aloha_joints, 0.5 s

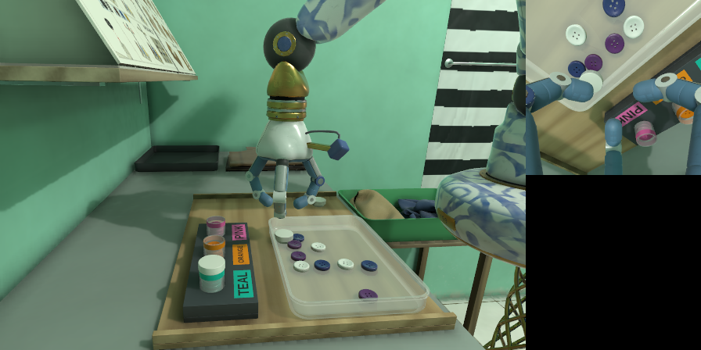R joints -42 43 -42 98 36 52 -37, 536 98 886, 1 0 -100, 93 38 1, 42, tips 0 -29 133, 25 14 132, -25 15 133. Torso joints 524. Base. Camera 570 592 1092, 0 -96 -28, -100 0 2
[-0.732, 0.758, -0.741, 1.716, 0.625, 0.913, -0.652, 0.29, 0.000, -0.029, 0.133, 0.025, 0.014, 0.132, -0.025, 0.015, 0.133, 0.524, 0.000, 0.000, 0.000]

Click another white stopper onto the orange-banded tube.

[-0.750, 0.788, -0.749, 1.832, 0.722, 0.819, -0.482, 0.29, 0.000, -0.029, 0.132, 0.025, 0.014, 0.132, -0.025, 0.015, 0.133, 0.524, 0.000, 0.000, 0.000]
